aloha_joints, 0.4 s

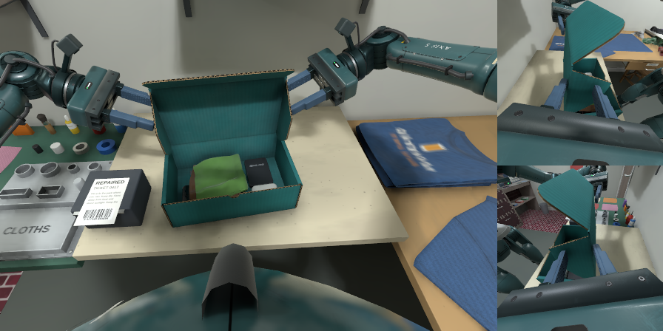R joints 92 35 -105 59 -11 79 -109, 543 -112 216, -24 90 -36, 93 33 18, 48. L joints 51 45 -37 83 -57 80 -77, 508 164 215, -3 -92 -38, -98 10 -16, 49. Torso joints 430. Base. Head -3 48. Camera 108 -4 497, 67 -4 -74, -5 -100 0
[0.894, 0.789, -0.648, 1.443, -1.003, 1.402, -1.344, 0.44, 1.602, 0.619, -1.839, 1.029, -0.191, 1.384, -1.910, 0.44, 0.430, 0.000, 0.000, 0.000, -0.053, 0.838]

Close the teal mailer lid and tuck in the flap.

[0.828, 0.831, -0.621, 1.552, -1.026, 1.326, -1.395, 0.44, 1.603, 0.697, -1.826, 1.174, -0.225, 1.276, -1.970, 0.43, 0.430, 0.000, 0.000, 0.000, -0.053, 0.837]
